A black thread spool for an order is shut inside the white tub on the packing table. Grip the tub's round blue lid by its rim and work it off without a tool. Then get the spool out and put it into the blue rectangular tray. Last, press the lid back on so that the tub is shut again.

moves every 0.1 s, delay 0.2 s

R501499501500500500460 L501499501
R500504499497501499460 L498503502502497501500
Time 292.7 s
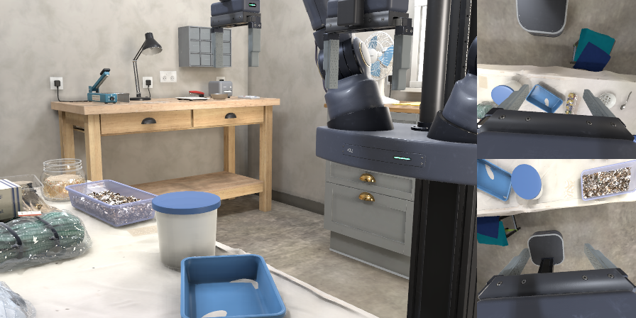C509 R502489504500600500438500578110e540406568 L550499431500600500562500422110e619410454

R499510496492503498460 L494508505506492502500
R497519492487506497460 L489515508510486503500
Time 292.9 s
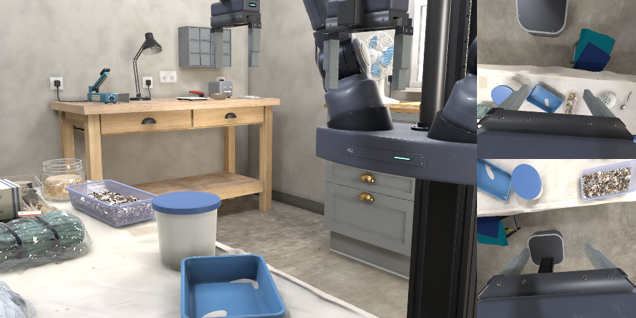C509 R502489504500600500438500578110e540406568 L550499431500600500562500422110e619410454

R495525489482508496460 L485520511514482503500
R495531486478509494460 L481525513517478504500
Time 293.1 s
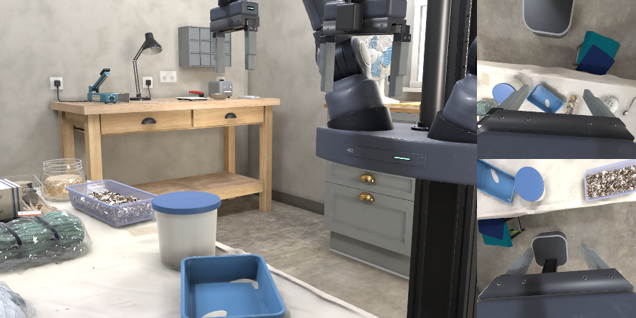C509 R501492503502600493440507580087e540406569 L548501432498600506568505427110e618410453

R494535484474510493461 L478528514519474505500
R492537483472511493500 L477528514520473506500
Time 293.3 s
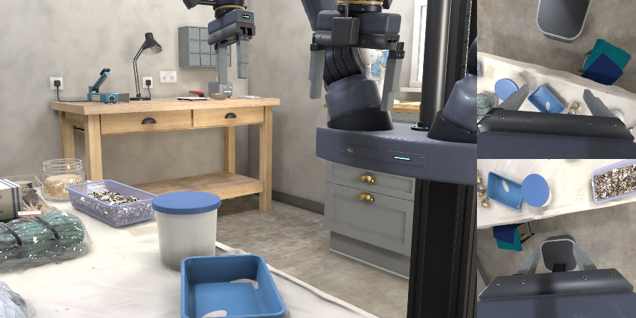C509 R500498500505598480445519581058e539407570 L545506434495599516577514438110e615412451

R491536483472512494500 L477528514520473506500
R491536484472512494500 L477528513520473505500
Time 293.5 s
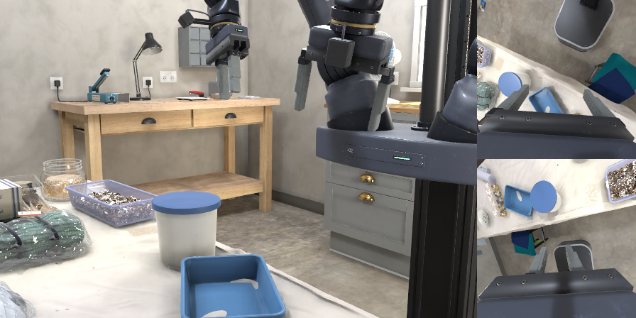C509 R499505497508592462453537580029e536408571 L540512437487595527586524456110e611415447

R491533485474511494500e451536519 L477526512519475505500
R491532486474511494500e447547526 L477525511518475505500
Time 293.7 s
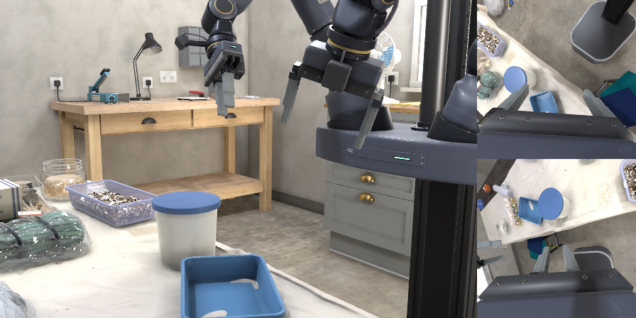C509 R497513493508582444461554575026e530411572 L535518439477590537592532477110e609419443

R492531487475510494500e444564537 L478523511517476505500
R492531488475510494500e444586550 L479524511518476505500
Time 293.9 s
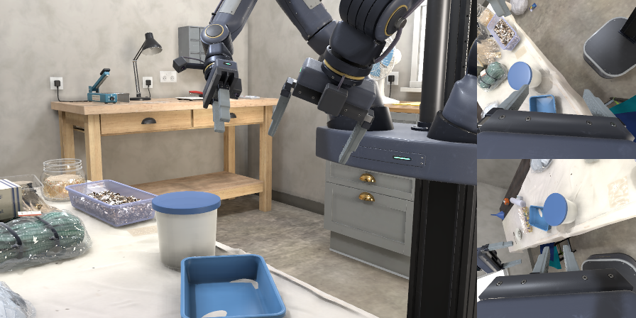C509 R495520490507571430470568566026e520418576 L530523442468584544593537498110e607423438

R490529487474511494500e453604554 L478524510518475506500
R489529487473511494500e468611547 L478525509518475506500
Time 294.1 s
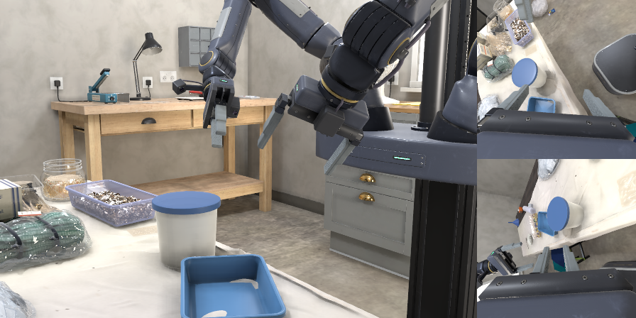C509 R493527487505558418477580555026e509429582 L525528444457577547590539519110e606427434

R489529488473512494500e481609532 L477526509519474506500
R489526489475511495500e492594517 L476526509520474506500
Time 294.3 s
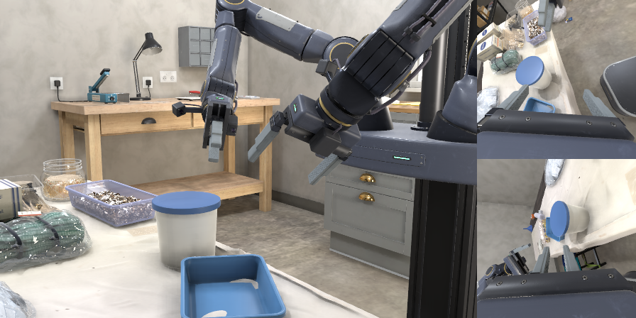C509 R491533484500542409485590542026e499449593 L521533446446569548583538540110e605433429

R491524491478509495500 L477527508520473506500
R493520493482507496500 L478527508519474505500
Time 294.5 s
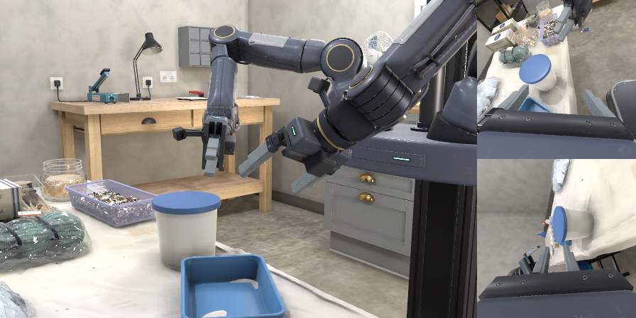C509 R489539482494525403492596526026e495471600 L515538448435561546573534559110e606442422

R496513495488506497500 L481522507517477505500
R498510497492504498500 L483520506515479504500e544631486
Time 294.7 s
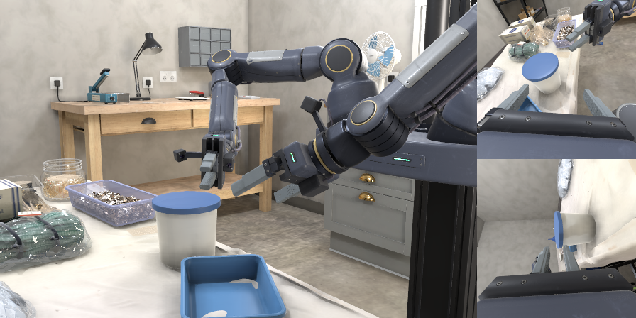C509 R487544480490511401497599512026e494488601 L510545449425552540559527576110e609457414

R499506498494503499500 L485517503514481504500e538629509
L485515502512482504500e526614528
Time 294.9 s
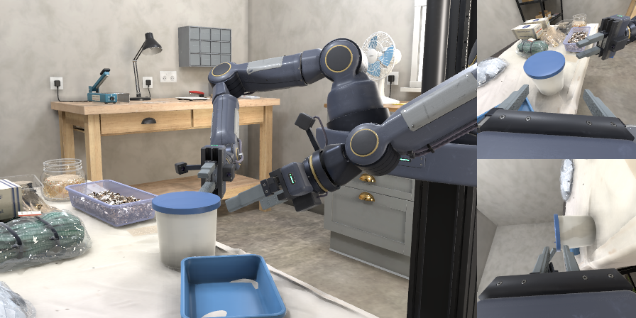C509 R486547479486504401499600504026e495497601 L506550451417545534546519587110e617478407

L487515502511483504500e516597539
L490512501509486503500e509572538
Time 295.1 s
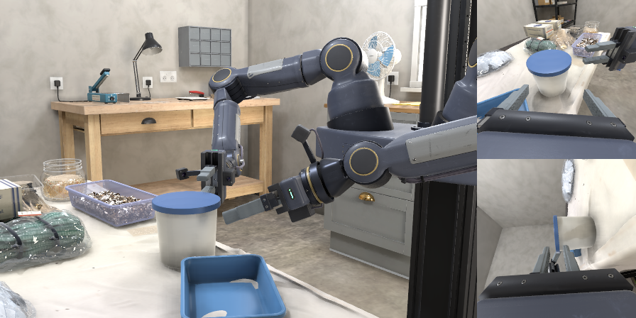C509 R485548479484500401500600500026e495501600 L503553451413540527534511594110e625504408

L493509501507490503500e504545529
L496504501503495502500e500520514
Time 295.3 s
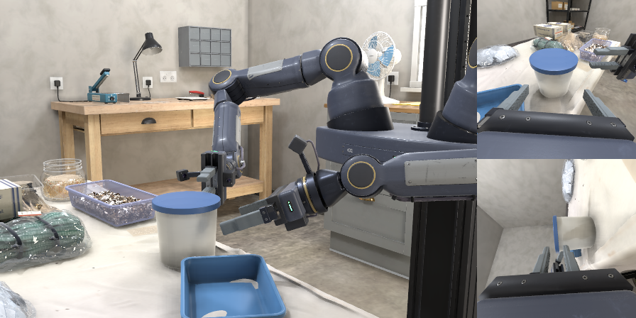C509 R485548479484500401500600500026e496502600 L500556452409536519522504597110e628524415

Le499507505
hold
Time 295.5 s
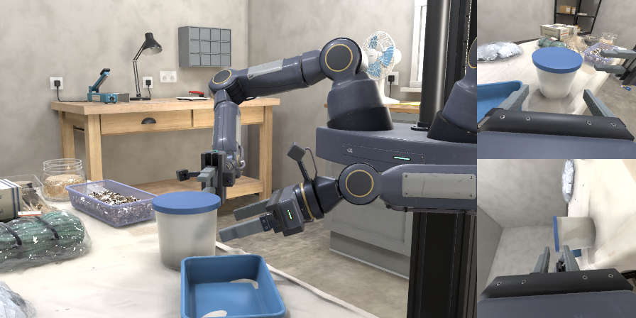C509 R485548479484500401500600500026e495502600 L499558452407534516517500599110e629534422

R501499500 L501498501500500500500
hold
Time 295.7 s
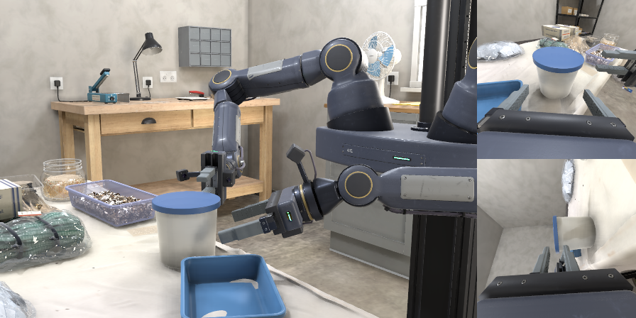C509 R485548479484500401500600500026e495502600 L499558452407534515516500599110e629536423

hold
hold
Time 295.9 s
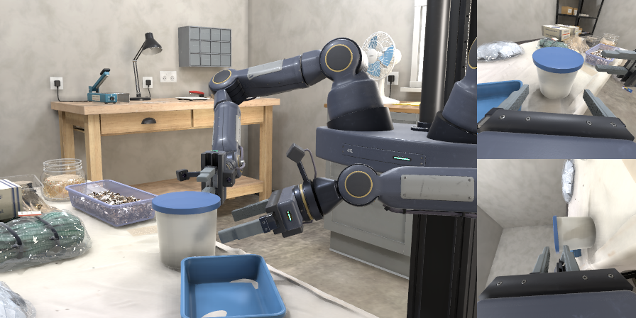C509 R485548479484500401500600500026e495502600 L499558452407534515516500599110e629536423

hold
L502499501
R502499500
L501499501
hold
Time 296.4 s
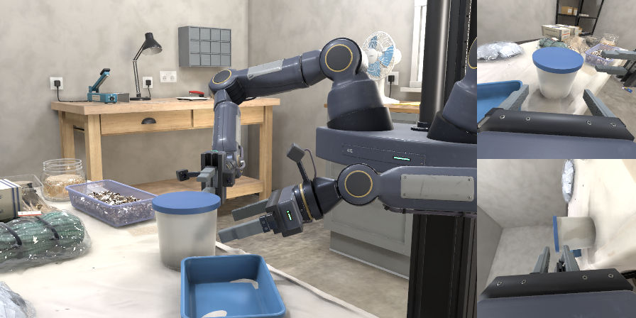C509 R485548479484500401500600500026e495502600 L499558452407534515516500599110e629536423

hold
R499499492 L488504501e485494498
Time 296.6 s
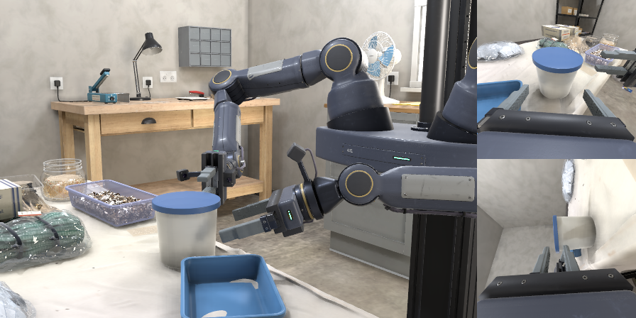C509 R486548479484500401500600500026e496502600 L499558452407534515516500599110e629537423

R497498483 L475509502e471490497
R495499479 L468511504e465491499
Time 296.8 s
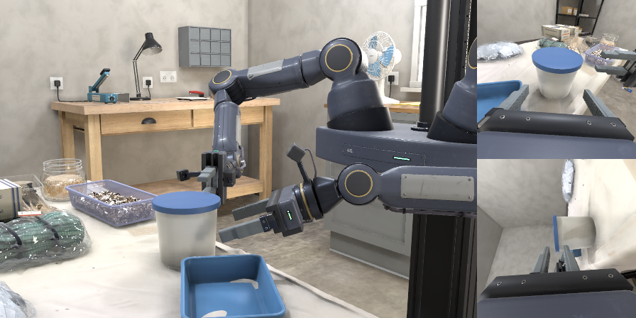C509 R486548479484500401500600500026e496502600 L499558452407534515516500599110e629537423

R496499482 L469510504e467496504
R498499485 L474509504e472499507
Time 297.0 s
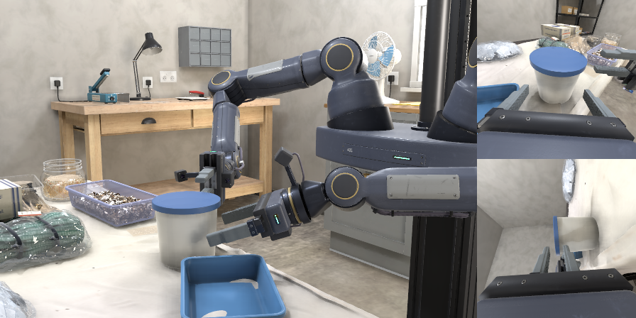C509 R485548474484500401500600500026e495503598 L492560452407534515516500599110e624535422

R499499489 L479507503
R500499491 L483505503
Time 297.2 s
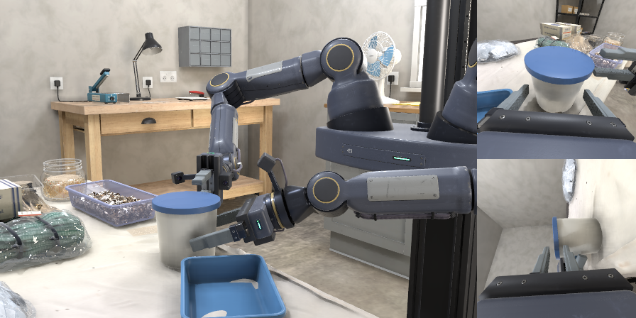C509 R484548471484500401500600500026e494504594 L486563453407534515516500599110e617533423

R500499494 L488503503
L494502502
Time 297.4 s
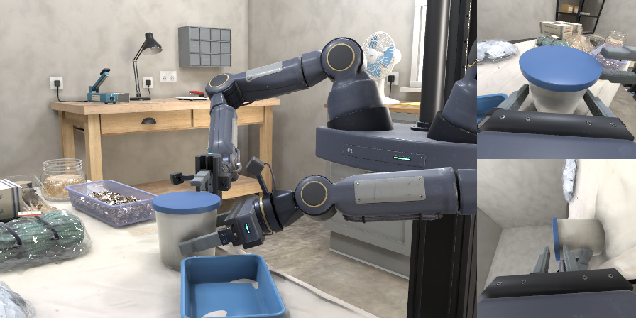C509 R483548468484500401500600500026e493505592 L481564454407534515516500599110e612533424

R501499499
hold
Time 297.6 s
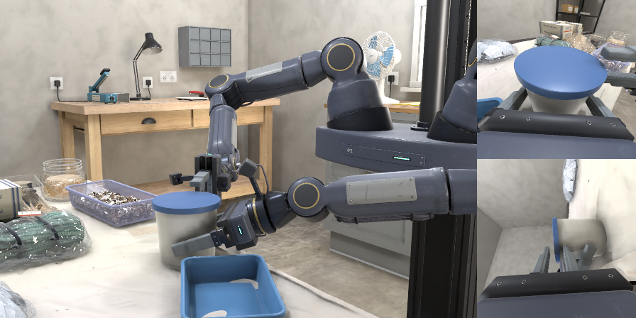C509 R483548467484500401500600500026e493505591 L479565454407534515516500599110e609533425

R501499500500500500474 L501499500500500500475
hold
L501499500
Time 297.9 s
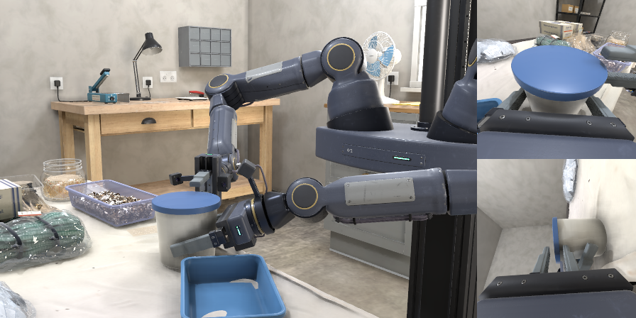C509 R483548467484500401500600500026e493505591 L479565454407534515516500599110e608533426

hold
hold
hold
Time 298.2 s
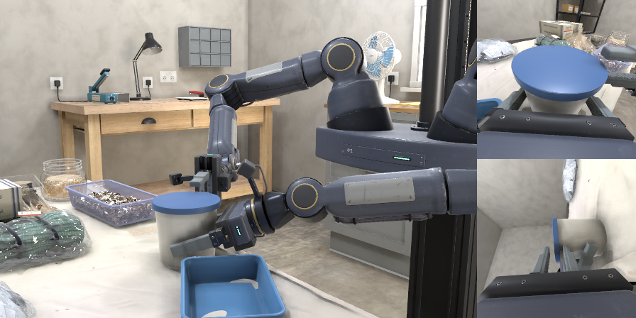C509 R483548467484500401500600500024e493505591 L479565454407534515516500599106e608533426

hold
hold
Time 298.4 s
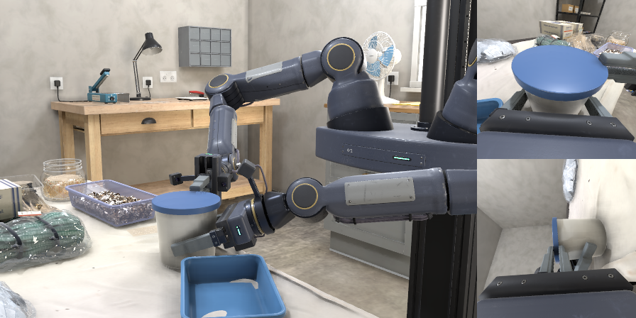C509 R483548467484500401500600500009e493505591 L479565454407534515516500599101e608533426

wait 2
R501497500501500500500 L501501500
R501495500503500499500 L501502500
R501493500503500499500 L501504500
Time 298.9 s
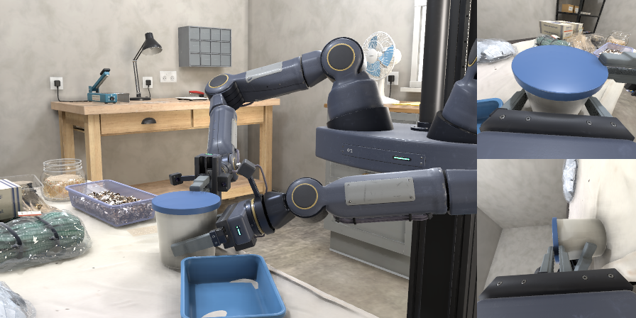C509 R483548467484500401500600500009e493505591 L479565454407534515516500599101e608533426

R501491500503500500500 L501505500
R501487500
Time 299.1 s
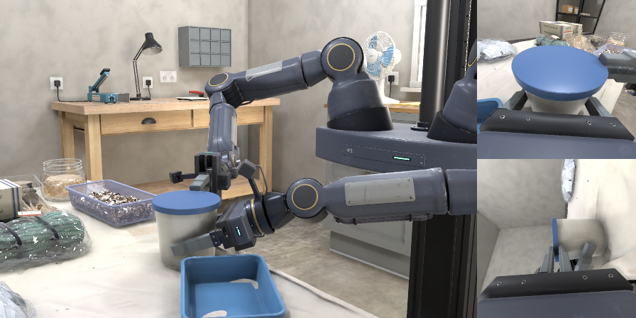C509 R483547467484503401501600503009e493504592 L479565455407534516516499599101e608533426

R500488500 L501503500
R498483502499499500500 L501501499
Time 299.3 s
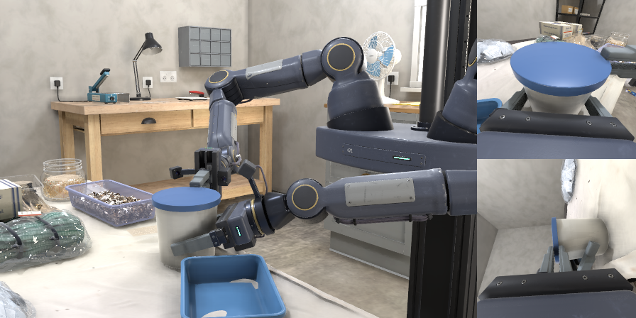C509 R483545467484505401500600505009e493503592 L479565455407534515516500599101e608534426

R495477507498500500500 L502499499500500500510
R486481519
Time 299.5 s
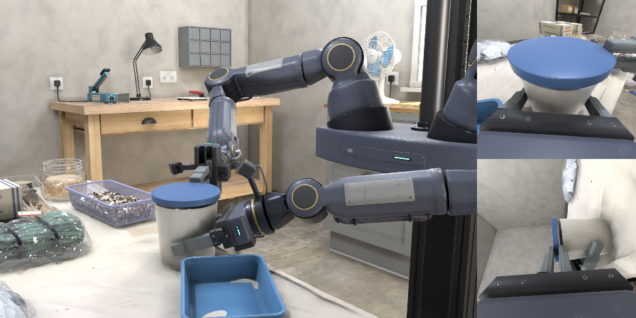C509 R483543467484505401501600505009e493501593 L479565455407534515516501599101e608534426

R475489531 L501499500
R468495539
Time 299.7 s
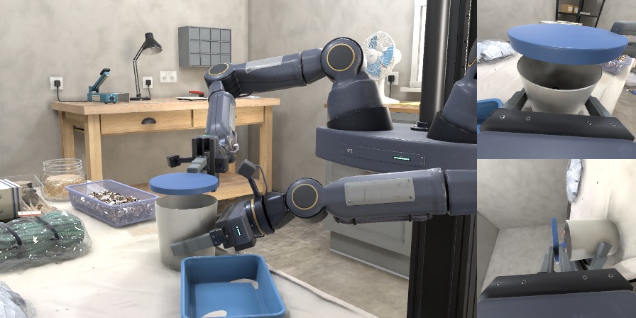C509 R482538469484504401501600504009e492498594 L479565454407534515516501599101e608533426

R467497541
R467498541
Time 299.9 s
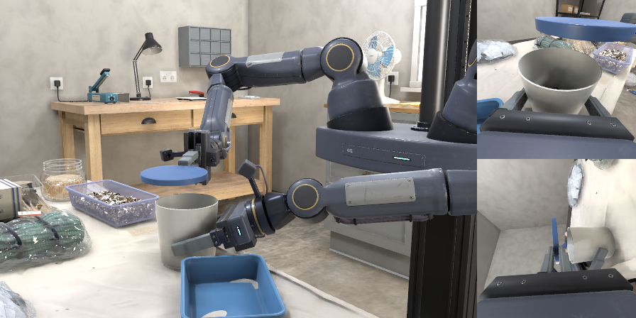C509 R475537476484504401501600503009e493492598 L479565454407534515516501599106e608534426

R470498537
R474498532
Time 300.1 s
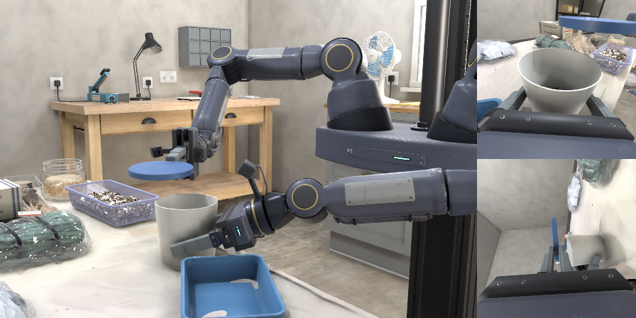C509 R468536485484504401501600504009e494486601 L479565454407534515516501599110e608533426

R482499523
R491499512
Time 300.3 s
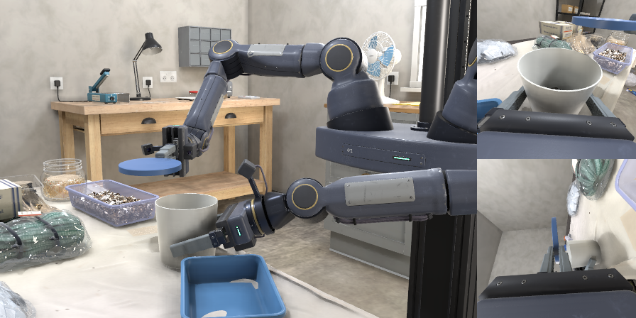C509 R462536492484504401501600504009e495481603 L479565454407534515516500599110e608533426

hold
R501499500
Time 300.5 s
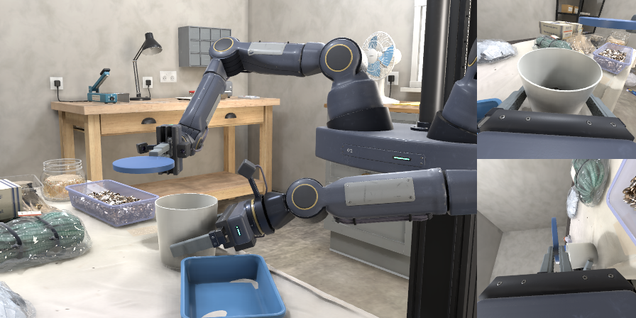C509 R458536497484504401501600503009e495479603 L479565454407534515516500599110e608533426

hold
hold
hold
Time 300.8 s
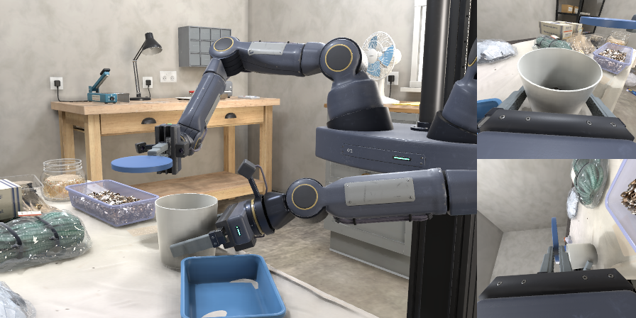C509 R458536497484504401501600503009e495479604 L479565454407534515516500599110e608533426

hold
R501499500 L502499499
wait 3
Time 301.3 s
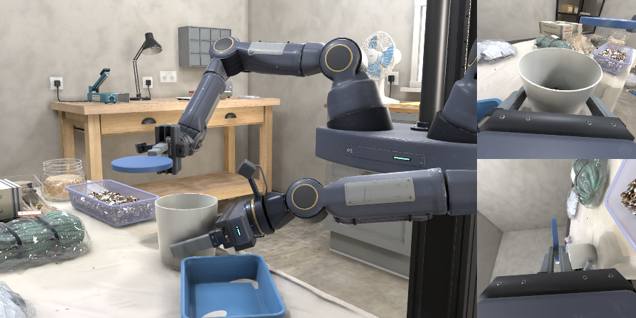C509 R458536497484504401501600503009e495479604 L479565454407534515516501599110e608533426

L512492498499500492500
L524485496498500485500
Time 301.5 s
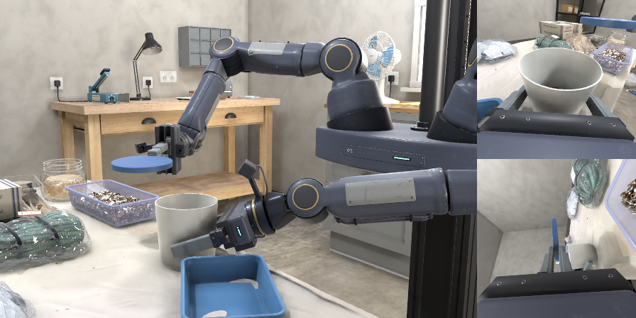C509 R458536497484504401501600503009e495479604 L479565454407534515516500599110e609533426

L528480495497500482500
L524480497497500481500e492443476
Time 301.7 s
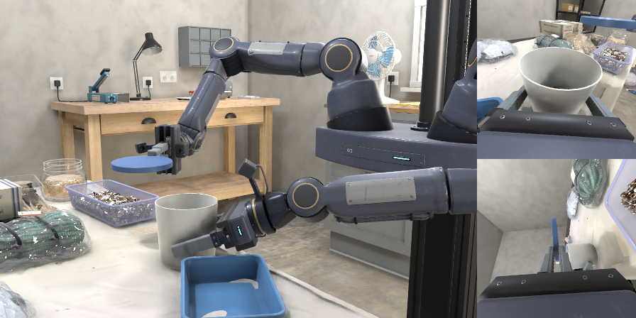C509 R458536497484504401501600503009e495479604 L480564454409538515516500599110e609531424

L517477498497500480500
L512475499497500480500
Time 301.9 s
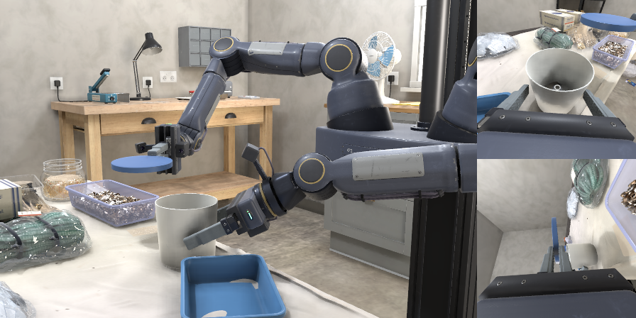C509 R458536497484503401501600503009e495479604 L486561453414549514516500599110e609521417

L508473499496500481500
L505472500496500481460e475451504
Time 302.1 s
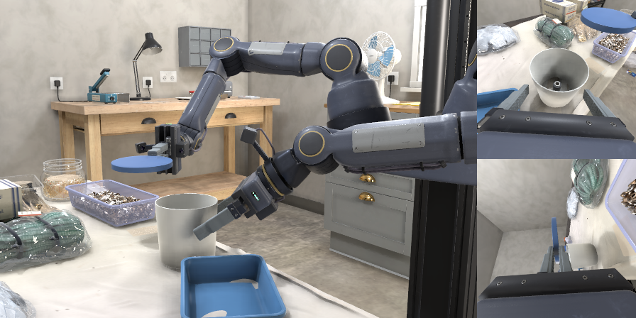C509 R458536497484503401501600503009e495479604 L490556452421560513516500599110e607508413

L502474500497500481460
L499477501497500481460
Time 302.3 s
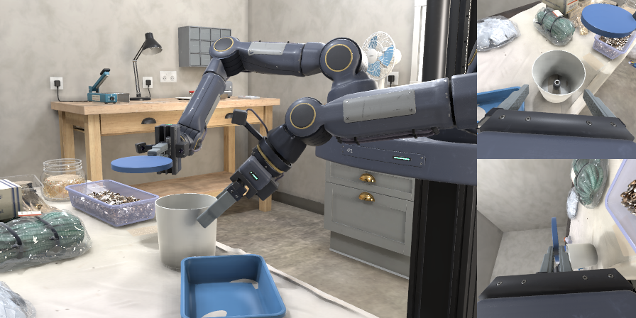C509 R458536497484503401501600503009e495479604 L491551452430571511516500599110e602496412

L496485501497500481500
L494491502497500481500
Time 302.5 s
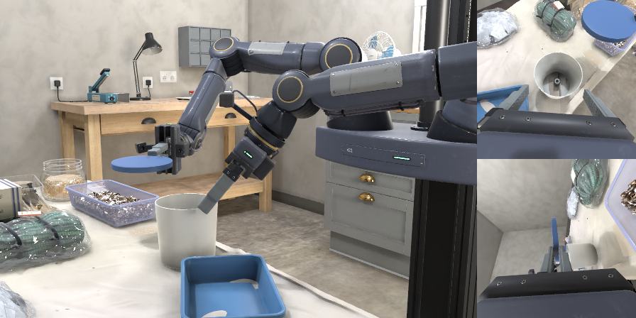C509 R458536497484504401501600503009e495479604 L492546452441580509516500599110e597487414

L491497502497500481460
L489500503497500481460
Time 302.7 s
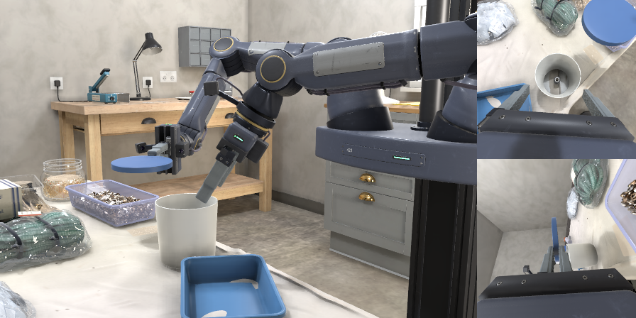C509 R458536497484504401501600503009e495479604 L491542452452587507516500599100e591482417

L488500503497500482465
L490500502497500484500
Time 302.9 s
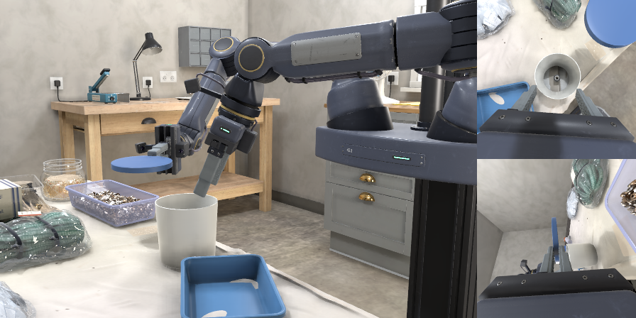C509 R458536497484504401501600503009e495479604 L489542452464593506516500599071e583479422

L492500501497500487500
L495500501497500490500
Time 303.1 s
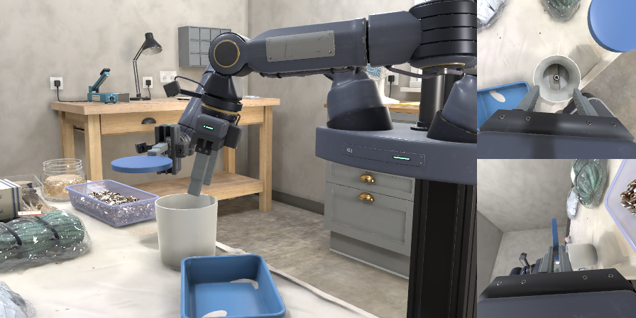C509 R458536497484504401501600503009e495479604 L486542453477597504516499599060e575479430

L498499500
L500499500
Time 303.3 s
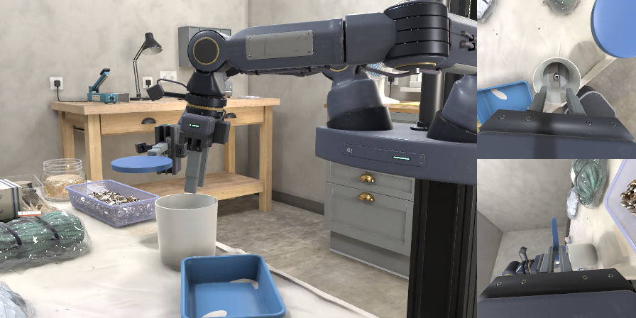C509 R458536497484504401501600503009e495479604 L484542453487599503516500599036e569479437

hold
hold
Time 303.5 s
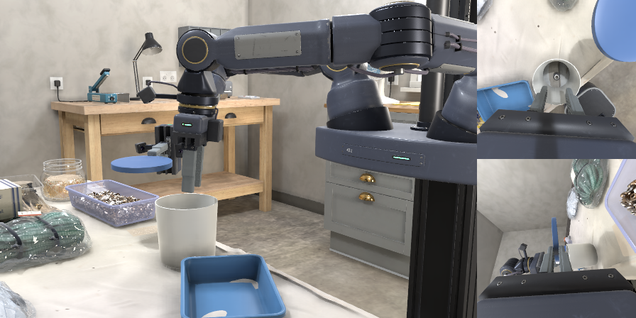C509 R458536497484504401501600503009e495479604 L483542454491600501516500599036e566479441

L499516499
L497533499
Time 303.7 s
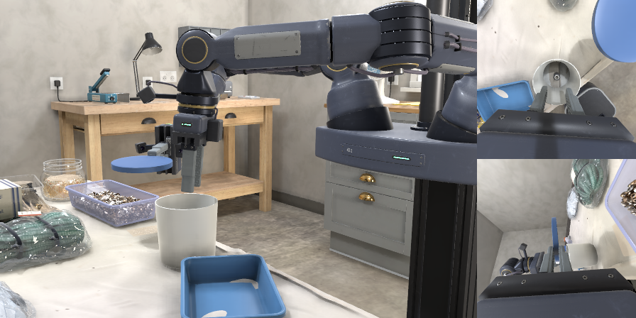C509 R458536497484504401501600503009e495479604 L483542454491600501516500599036e566479441

L496542500
L497538501
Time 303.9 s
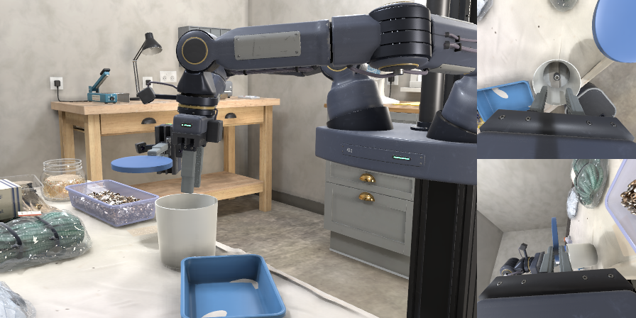C509 R458536497484503401501600503009e495479604 L483544454491600501516501599036e566480441

L499532501500500500500
L499527500
